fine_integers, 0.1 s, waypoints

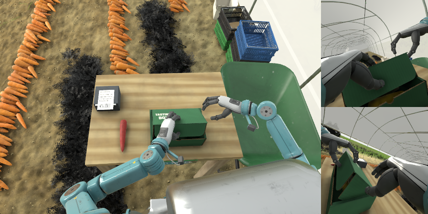R 477 -132 170, 1 57 -82, 63 63 45, 42, tips 15 18 124, 21 75 125, 4 75 125. L 424 10 156, 40 -51 -76, -88 1 -48, 50, tips 16 -17 124, 21 -80 126, 4 -84 125. Base. Camera 76 132 929, 50 -6 -86, -6 -100 4
47706,-13216,17008,-9538,-26553,-8414,4171,1531,1840,12440,2098,7522,12533,432,7501,12542,42420,1038,15639,19044,-22166,10796,4953,1648,-1743,12439,2128,-7971,12563,411,-8421,12543,0,0,0

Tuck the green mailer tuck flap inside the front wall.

47737,-13158,16953,-9538,-26554,-8414,4146,1540,1816,12442,2109,7488,12530,434,7509,12593,42609,1066,14845,18835,-22993,12948,4037,1562,-2232,12379,2130,-7464,12483,412,-8019,12485,2,-6,2
